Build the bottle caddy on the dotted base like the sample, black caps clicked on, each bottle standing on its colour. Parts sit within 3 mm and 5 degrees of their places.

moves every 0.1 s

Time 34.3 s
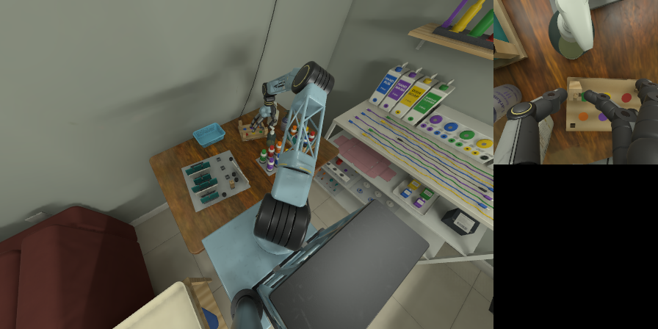C555 R536711485500599485403496476029t500473675i530611667m500525678r470611667e561581400

R484472492499504500500i500512491r500512491
R471475485499508500500i500506495r500506495
R460480478498511500500i500503497r500503497e487475492
R455483473498513500500t500499500i500502498r500502498e486475492
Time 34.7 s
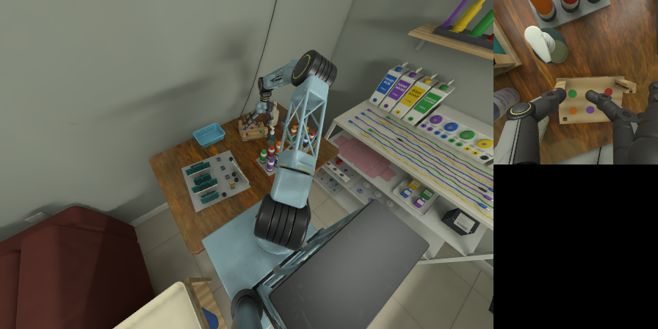C555 R526700480498599485401496485034t500471676i530623658m500528678r470623658e558571397

R455487468498515500500
R455488465498516500500
R457490462498516501500
R460492460497516501500
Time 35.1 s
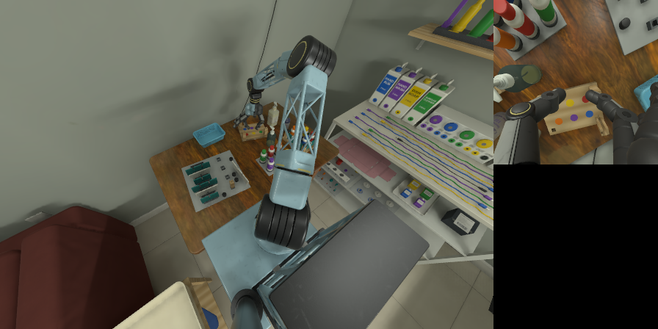C555 R508696466495598483400496507035t500470676i530624657m500528678r470624657e551560392

R462494457497516501500
R464494455498517501500
R467495453498517502500e492475484
R470496451498517502500e493477484
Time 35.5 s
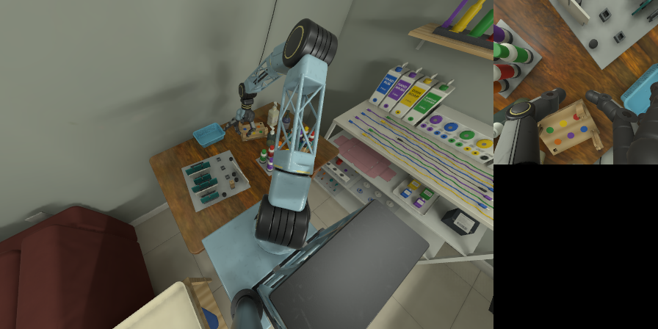C555 R493694448490598483405495530035t500470676i530624657m500528678r470624657e545549386

R472498450497517502500
R474498449498517501500
R478499447498517501500
R481500445498517502500
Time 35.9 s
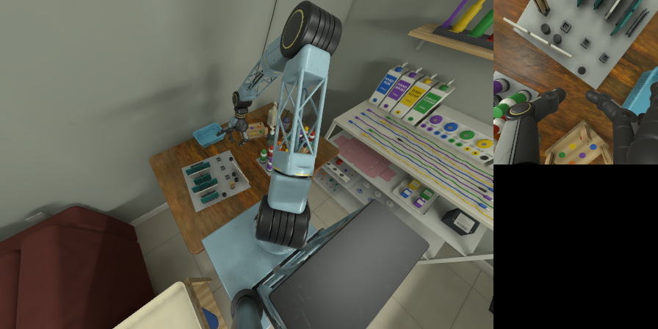C555 R483693427484597484415495552035t500470676i530624657m500528678r470624657e540539378

R484502444498517502500
R487503443498516502500
R490504443498516502500
R493505443498516502500
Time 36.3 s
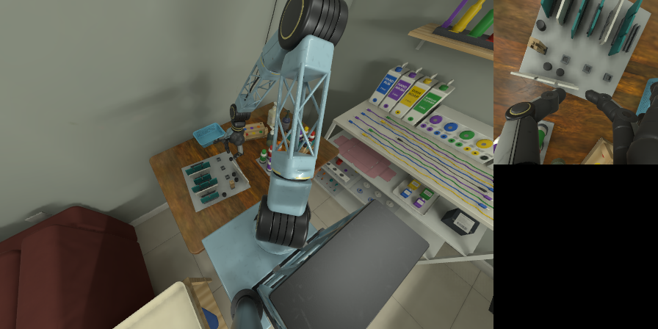C555 R477694405478597486429494571035t500470676i530624657m500528678r470624657e537530370

R496506443498516502500
R499508443498515502500
R502510447499513502500
R504512453499511502500
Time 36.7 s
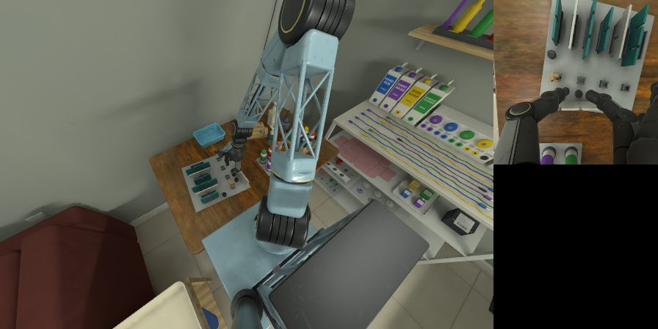C555 R476698382473596490446494584035t500470676i530624657m500528678r470624657e536526365

R504514464499508501500
R504514473499506501500
R503513484499504500500
R502511491
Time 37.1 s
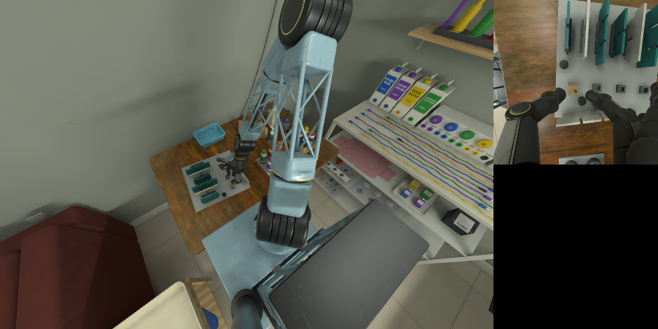C555 R478703371471595492455494589035t500470676i530624657m500528678r470624657e536528368

R501507497
R501503499500500500500
hold
hold
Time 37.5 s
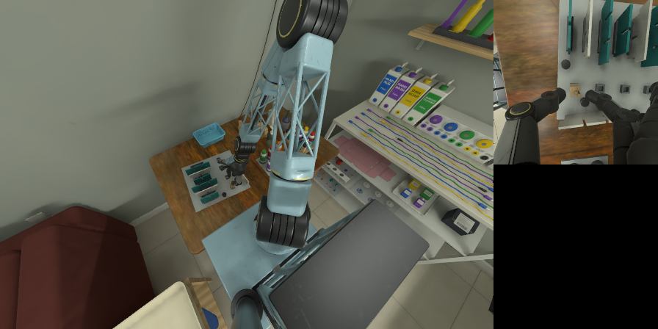C555 R478705370471595492455494589035t500470676i530624657m500528678r470624657e535529369

hold
R500508501
R500517501
R500523501
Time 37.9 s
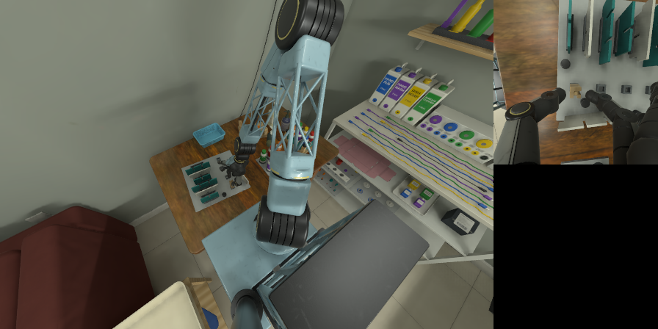C555 R478708370471595492455494589035t500470676i530624657m500528678r470624657e535532373

R500523500
R500519500
R500514500
hold
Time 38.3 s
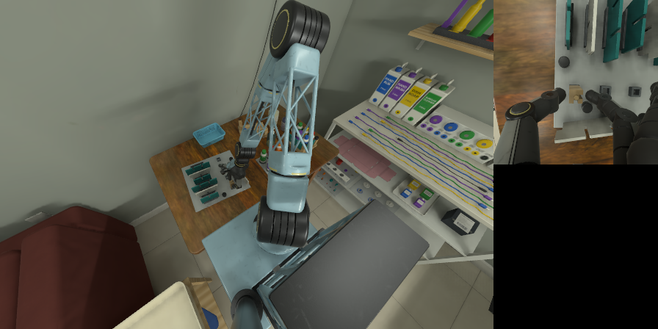C555 R478716370471595492455494589035t500470676i530624657m500528678r470624657e533540380

hold
R500500500
Rt500503500m500496500
Rt500505500m500495500
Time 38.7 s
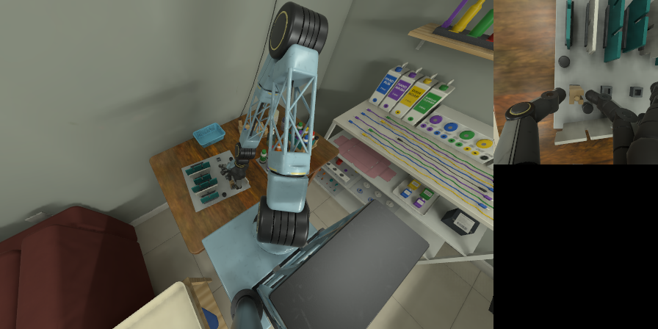C555 R478716370471595492455494589034t500470676i530624657m500527678r470624657e533540380

Rm500495500
Rt500505500m500495500
Rt500505500m500495500
Rt500502500m500499500
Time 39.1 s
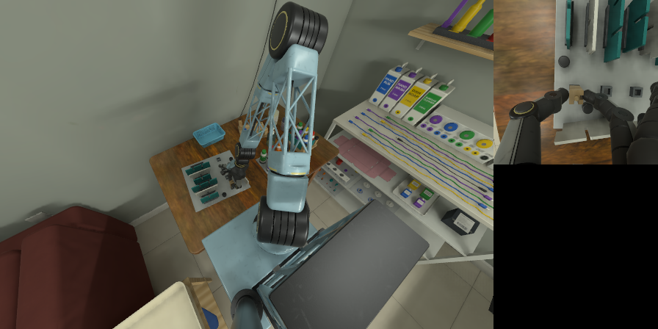C555 R478716370471595492455494589022t500476676i530624657m500521678r470624657e533540380

Rt500510497i500498502m500484494r500498502
Rt500523490i500496504m500465482r500496504
Rt500533483i500493506m500452470r500493506
Rt500531484i500492506m500456473r500492506
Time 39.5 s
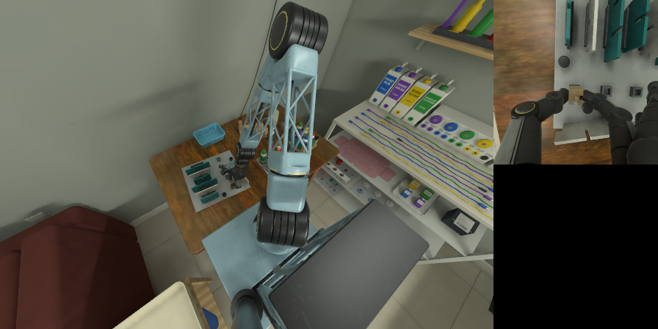C555 R478716370471595492455494589016t500479675i530621660m500518677r470621660e533540380

Rt500530485i500492506m500456474r500492506
Ri500492506r500492506
Ri500492505r500492505
Ri500492505r500492505
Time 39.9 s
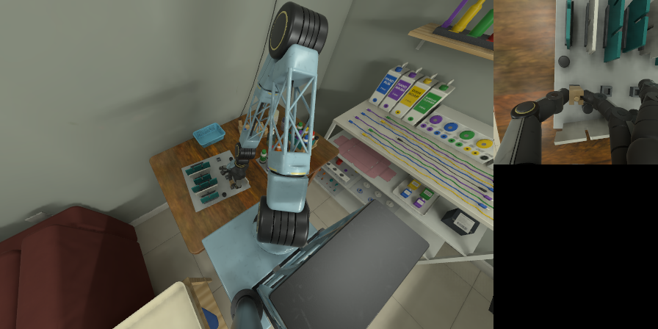C555 R478716370471595492455494589016t500479675i530610668m500519677r470610668e533540380

Ri500492505r500492505
R500498500i500492505r500492505
R500490500i500492504r500492504
R500480502500501500500i500493504r500493504
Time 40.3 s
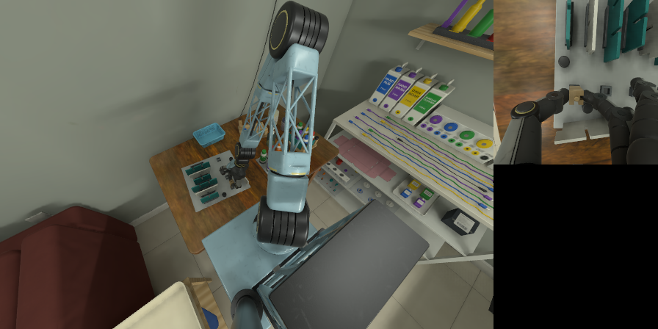C555 R478715370471595492455494589016t500479675i530601674m500519677r470601674e533539379

R501471509500506500500i500494503r500494503
R502469518500512500500
R502472526500516500500
R502477529500518500500
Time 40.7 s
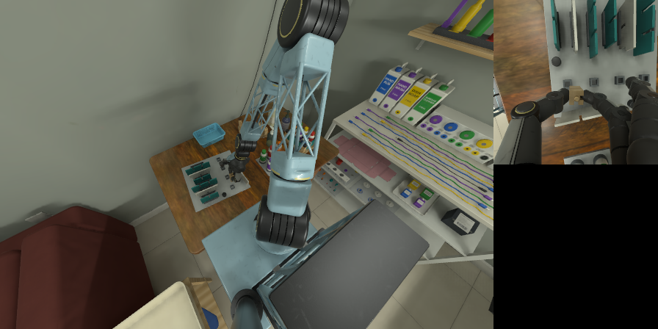C555 R479704377471596496468494595016t500479675i530595676m500519677r470595676e536528368

R502482531500519501500
R504485530500519501500
R505487530500519500500
R505488530500519500500
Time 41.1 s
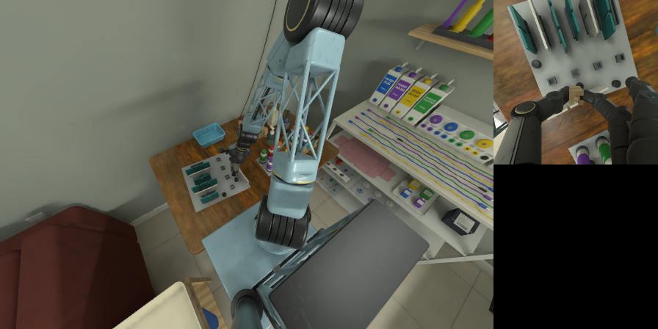C555 R480697389470595504494494600016t500479675i530595676m500519677r470595676e537524362

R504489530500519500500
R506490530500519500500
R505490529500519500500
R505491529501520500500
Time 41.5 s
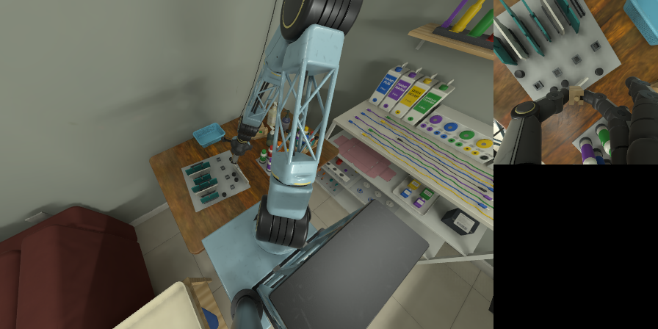C555 R482693401472595511521495598016t500479675i530595676m500519677r470595676e535521359

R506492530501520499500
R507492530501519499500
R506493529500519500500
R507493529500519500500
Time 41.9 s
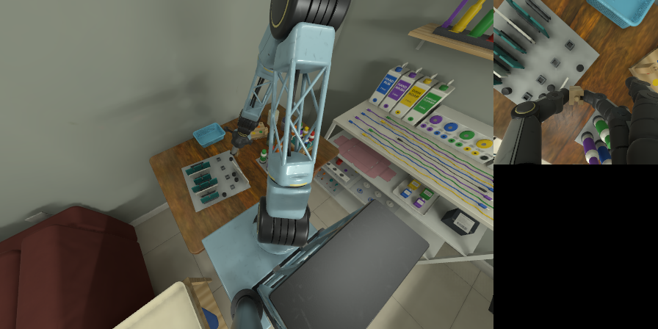C555 R485690413476595518546495588016t500479675i530595676m500519677r470595676e528520357

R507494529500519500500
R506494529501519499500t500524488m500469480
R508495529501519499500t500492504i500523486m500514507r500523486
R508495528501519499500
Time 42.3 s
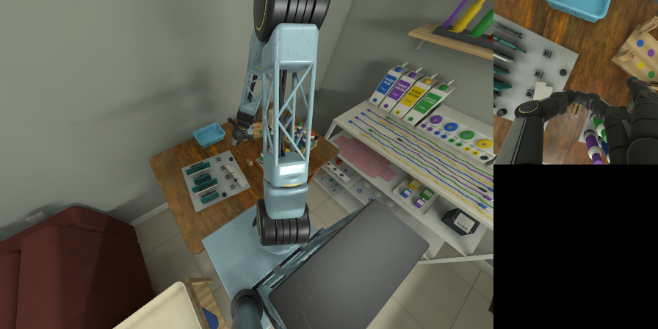C555 R488687425482595524568495573000t500487672i530600674m500505672r470600674e519519357

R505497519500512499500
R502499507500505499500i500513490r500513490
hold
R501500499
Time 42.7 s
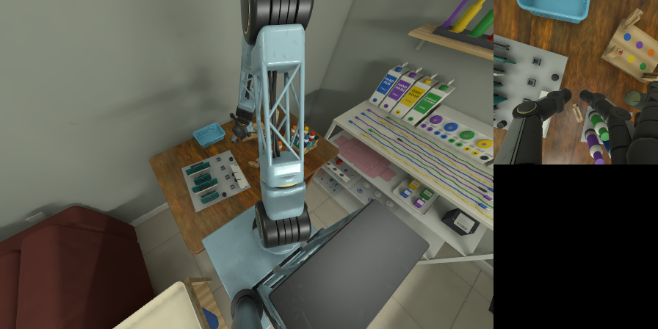C555 R489687430485595526576495565014t500480675i530623659m500518678r470623659e513520357

Rm500501500
R500500500t500498500m500502500
R502499499498499499500t500495500m500505500
R505499497497498497500t500492500m500508500
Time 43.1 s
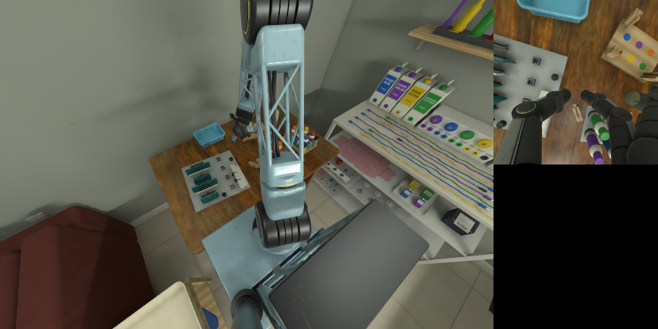C555 R490686430485596525576495565018t500478675i530624657m500520678r470624657e512520356

R508504494494495494500t500491500m500508500
R511511490492493492500m500506500
R514518489489492490500
R516523488489492488500
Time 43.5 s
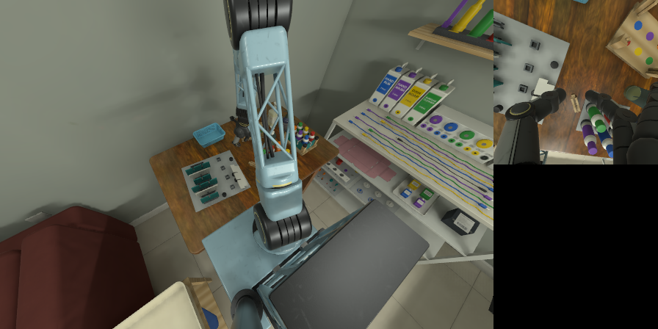C555 R494690426493599514569495572034t500470676i530624657m500528678r470624657e503522358

R517526487489491486500
R516527487489491486500
R516529487490491486500
R516530487490491486500
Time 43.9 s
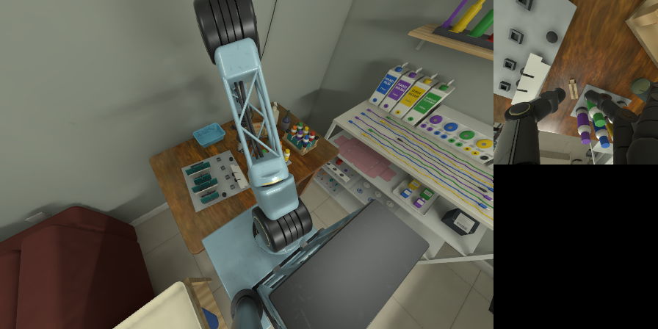C555 R501701421510600500559494581035t500469676i530624657m500528678r470624657e488532364

R514530487491491486500
R512529489493492487500
R510526490495493489500
R509523492496495491500
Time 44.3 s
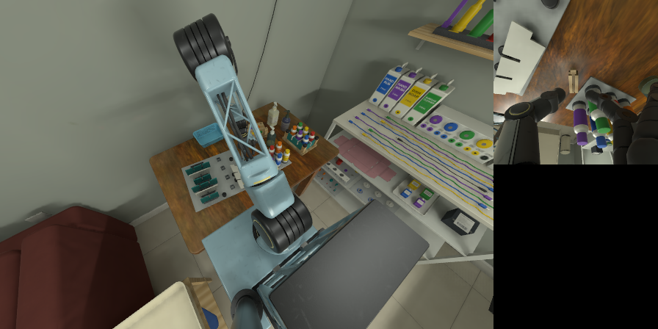C555 R507713416527596491548494587035t500469676i530624657m500528678r470624657e473544369

R506518495497497494500
R503514497498498497500
hold
R501503499
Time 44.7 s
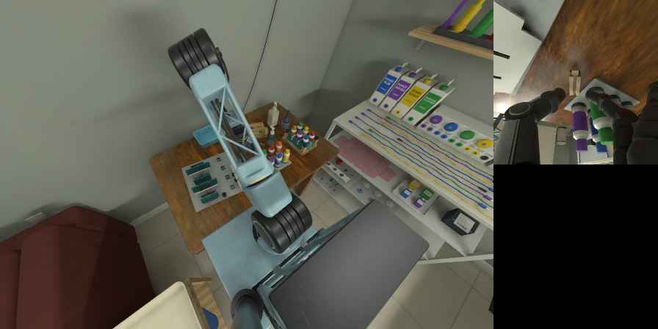C555 R508718414533594489545494589035t500469676i530624657m500528678r470624657e468551371

hold
hold
hold
R500507500
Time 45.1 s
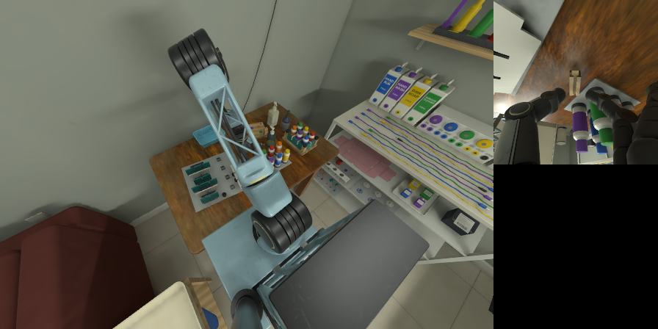C555 R508719414533594489545494589035t500469676i530624657m500528678r470624657e468551371

R500516500500500499500
R500522500
R499522500
R500518500
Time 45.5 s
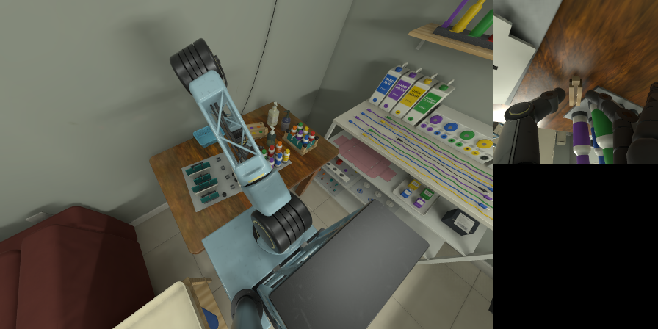C555 R508727414534594489545494589035t500469676i530624657m500528678r470624657e466557375

R500514500
R500507500
hold
Rt500500501
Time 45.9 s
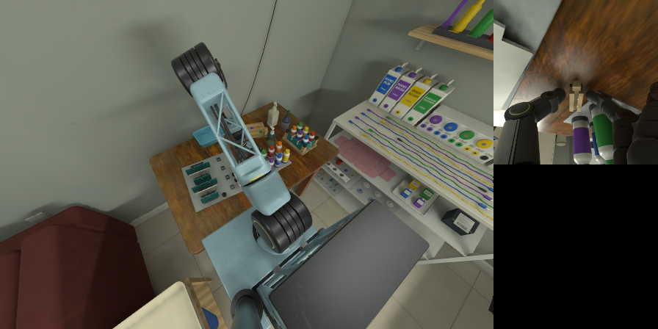C555 R508729414533594489545494589035t500470675i530624657m500528678r470624657e465560377

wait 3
R501500500t500501500m500498500
Rt500505500m500495500
hold
Rt500505500m500495500
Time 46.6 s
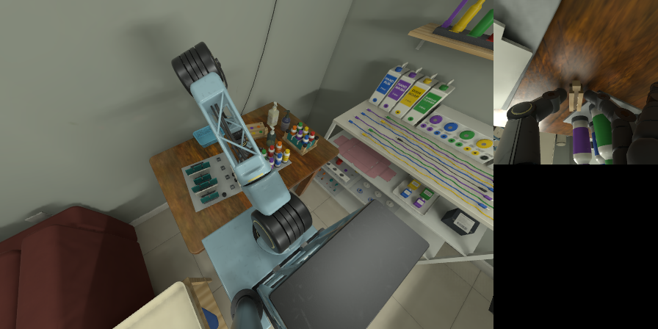C555 R508729414533594489545494589028t500473676i530624657m500524678r470624657e465560377

Rt500505500m500495500
Rt500505500m500495500
Rt500506498i500499501m500491497r500499501
Rt500517493i500496503m500473488r500496503
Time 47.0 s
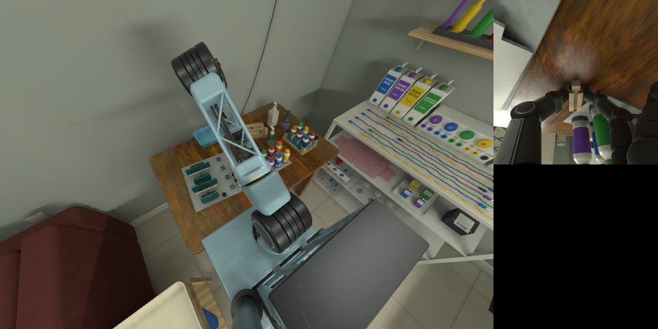C555 R508729414533594489545494589021t500477676i530624657m500521678r470624657e465560377

Rt500524489i500493506m500463480r500492506
Rt500519492i500493506m500471486r500493506
Rt500514495i500492506m500478491r500492506
Ri500492506r500492506
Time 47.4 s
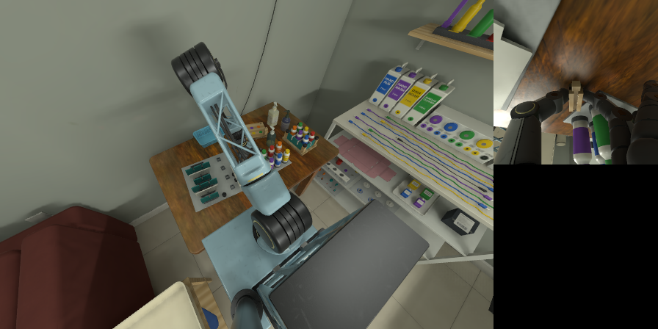C555 R508729414534594489545494589018t500478675i530616664m500519677r470616664e465560376

Rt500515495i500492506m500477491r500492506
Ri500492505r500492505
R500495500r500493505
R500486500
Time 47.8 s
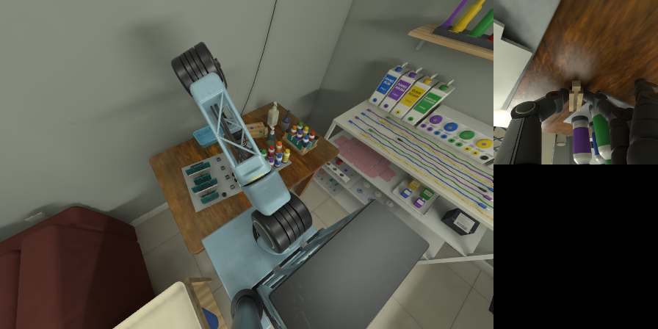C555 R508729414534594489545494589018t500478675i530606671m500520678r470606671e465559376

R499480501500501500500t500513495i500495503m500478491r500497502
R498479504500503500500i500494503m500479491r500502498
R495483510500507500500t500512496m500480492
R491488517500511500500r500501499
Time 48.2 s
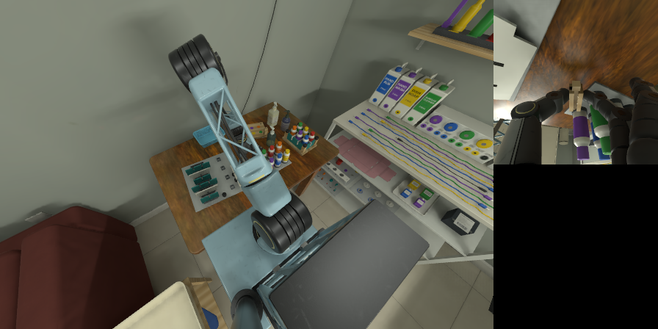C555 R508721416533594488549494587018t500478675i530600674m500520678r470606671e467554373

R489492522500515500500i500497501r500495503
R487495526500517500500t500515494i500496501m500476490
R487496528500519500500t500518493i500496501m500473488
R487498528500519500500t500520491i500498501m500469485
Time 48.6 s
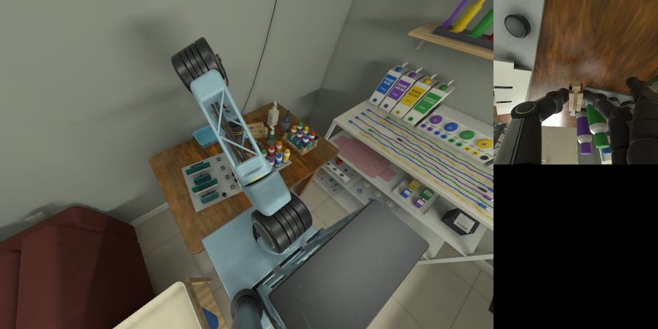C555 R502718425529594481568494573018t500478675i530595676m500519678r470601674e467558376

R487500528500519500500t500522490m500466483
R486501528500519500500t500524489m500463481
R486502527500519500500t500525489m500461479
R487504527500518500500t500525488m500460478
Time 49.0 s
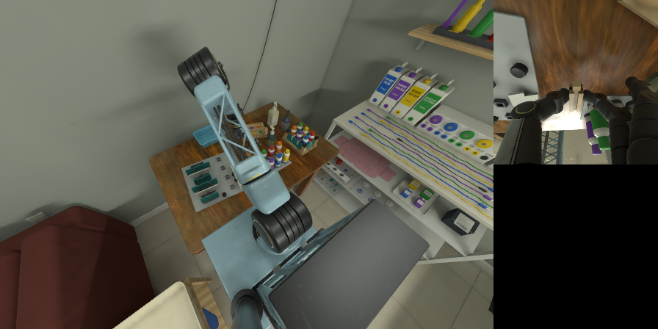C555 R497718436524593473585494553017t500479675i530595676m500519677r470601674e467566381

R489505524501516501500
R490507521501514501500
R493509516501511500500
R495514511500507500500
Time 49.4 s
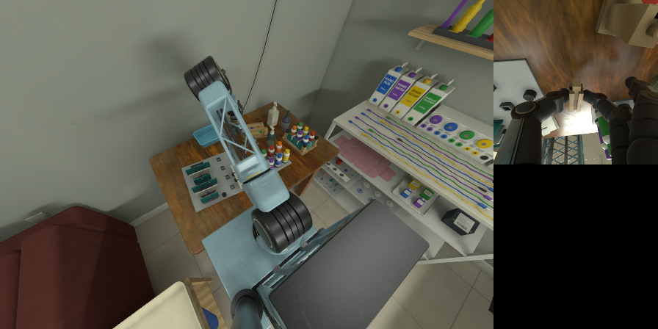C555 R492721445518594470594493535017t500479675i530595676m500519677r470601674e468573387

R497517506500504500500t500526488
R499517502t500521491i500498501m500466483r500499500
R500512500t500515494i500495502m500474488r500497501
Rt500511496m500481492r500497501
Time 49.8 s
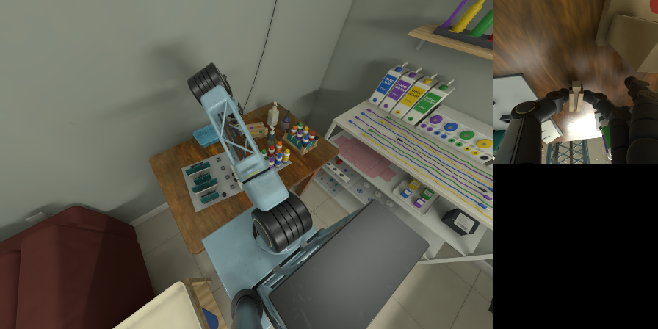C555 R492728446517593469595493531017t500479675i530593677m500520678r470599675e468579389

Ri500499500r500496501
Ri500502499m500480492r500497501
R500500500t500512496i500503499m500479492r500497501
hold
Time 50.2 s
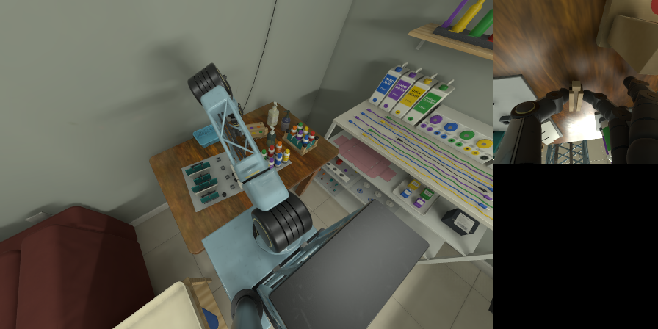C555 R492728446517594469595493531018t500478675i530593677m500520678r470595676e468579389

R500501500
R500502500
R500503500
R500503500i500501499m500481492
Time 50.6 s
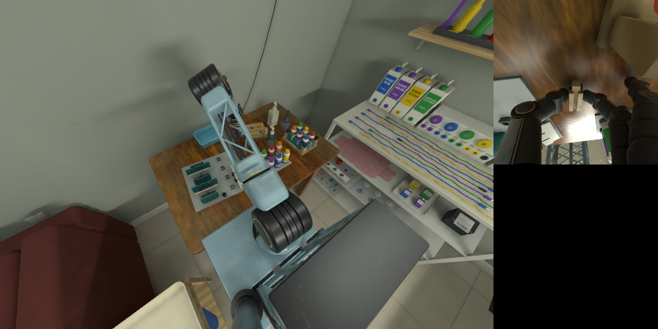C555 R492729447517594469595493531018t500478675i530594677m500519678r470594676e468580390

R500503500
R500503500
hold
R500500500t500516494m500474489r500501500
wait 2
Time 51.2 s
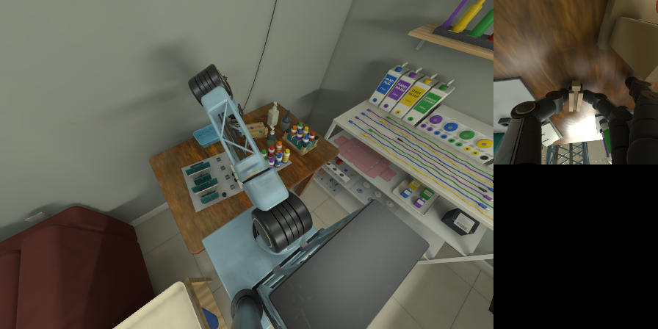C555 R492729447517594469595494531018t500478675i530594676m500519678r470595676e468580390

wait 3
Rt500509497m500486495
Rt500501500m500498500
Rt500499500m500501500
hold
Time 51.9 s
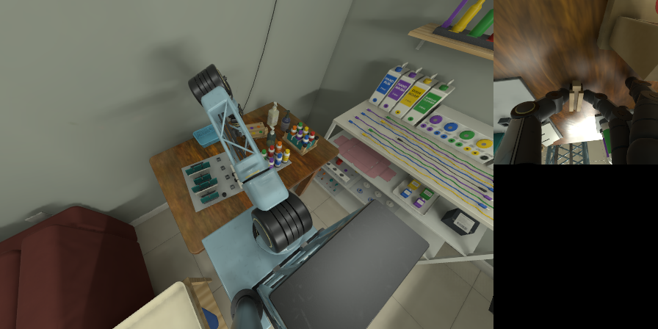C555 R492729447517594469595494531021t500477676i530594676m500522678r470595676e468580390

Rt500499500m500500499
Rt500498500
Rt500495500i500502499m500503500r500502499
Rt500495500m500503500
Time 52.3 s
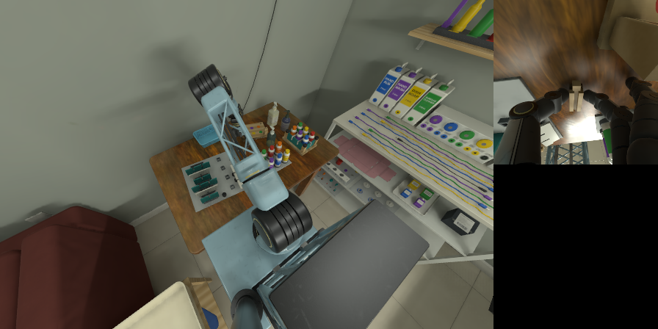C555 R492729447517594469595494531025t500475675i530595676m500523678r470596676e468580390

Rt500495500
Rt500496500
R500496499
R500488499
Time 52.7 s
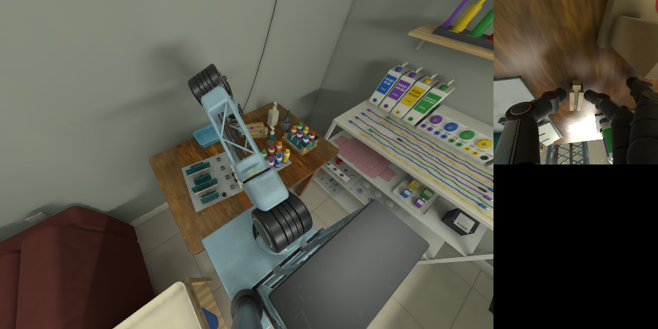C555 R492728446517594469595494531031t500471675i530596675m500525678r470597676e468580390

R500482500501500501500t500497501i500512494m500502500r500513493
R500482500502500501500t500499501i500520489m500503500r500518489
R501486498504500501500r500518489
R501490496509499502500i500514490r500515489
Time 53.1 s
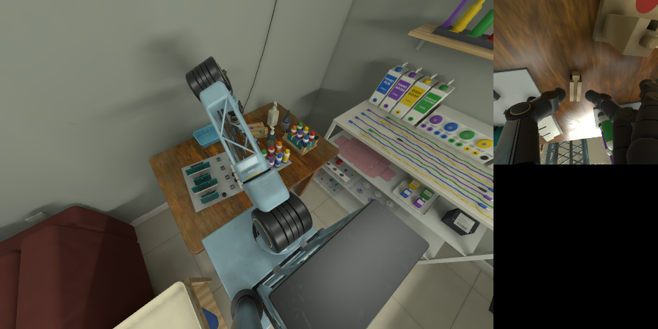C555 R492722446515595473595494531035t500470676i530615665m500528678r470616664e469573387

R502493494513499504500i500510492r500510492
R502494493516498505500i500508493r500505495
R502495493518499505500
R502496492519498505500r500503497
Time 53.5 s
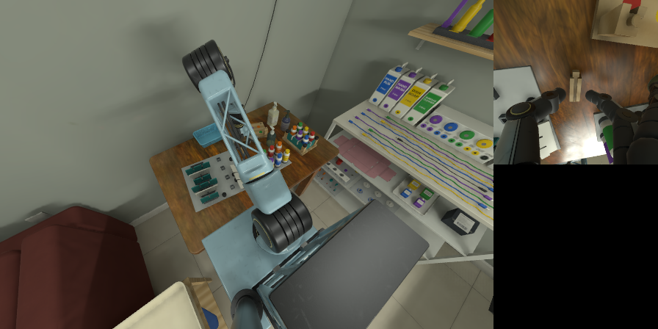C555 R492720444509599495595493531035t500470676i530623658m500528678r470619662e472560381

R503496492519499506500r500503497
R503497493518499506500r500506494
R503497493517499505500i500501500
R501498494514499504500
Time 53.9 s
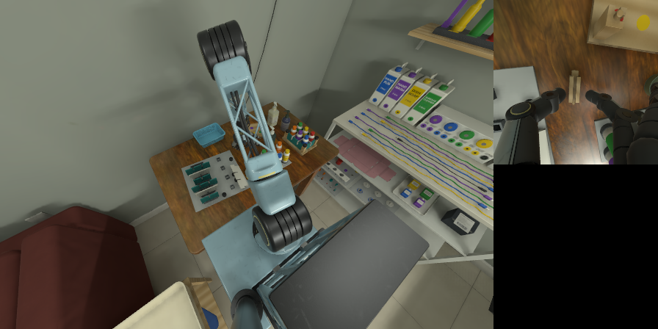C555 R493719442502598520594492532035t500470676i530625657m500528678r470618662e485548378

R502499495512499504500
R502500496510499504500
R503500496510499504500
R501499496511499504500
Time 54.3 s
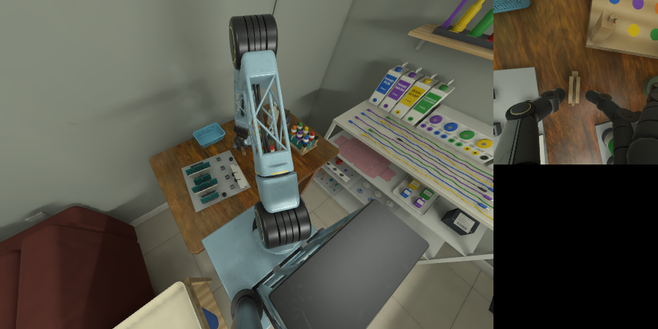C555 R494718440497594534594491532035t500470676i530625657m500528678r470619662e504544381

R501499496512499504500e551503510
R502499495513499505500e546507511
R501500494516499506500e546513514
R501501493518498506500
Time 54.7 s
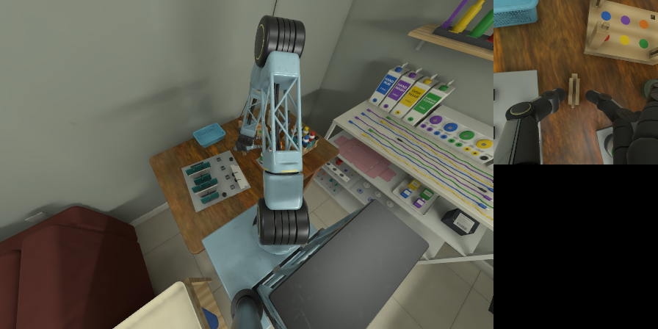C555 R494718439492585552595491531035t500470676i530625657m500528678r470619662e522546386

R502502493519498507500
R501502493518498507500
R502502494516499506500
R502503495514499505500
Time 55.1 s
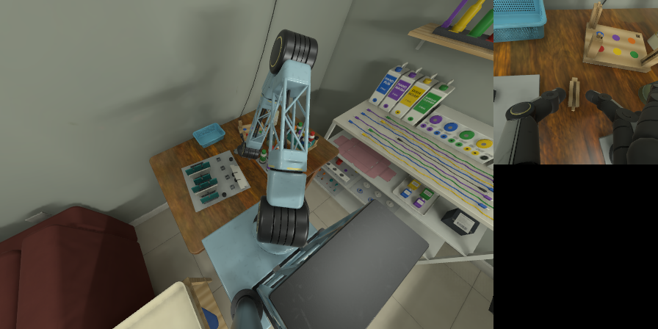C555 R495718437484570569595491531035t500470676i530625657m500528678r470619662e535556392

R501504496511499504500
R501504497508499503500
R501504498506499502500
R501503498
